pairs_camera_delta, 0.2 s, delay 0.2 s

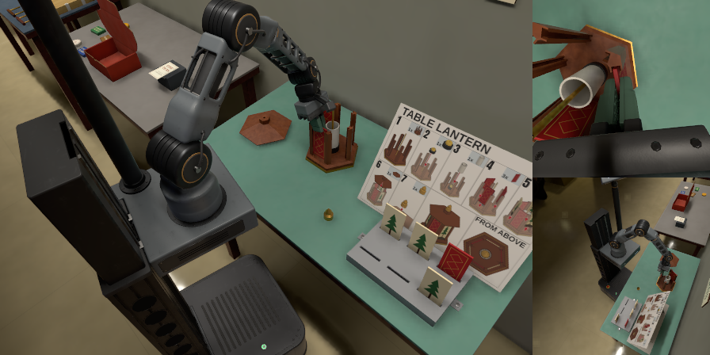R 166 -160 1205, 33 79 51, -74 56 -39, 3. Base. Camera 1754, -11 -66 -74

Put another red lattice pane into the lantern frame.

position x=+1 y=+6 z=+7 rotation rx=+0.5 ry=+0.0 rz=-0.1 grip=+12 | base forward=+0 left=+0 turn_left=+0.0
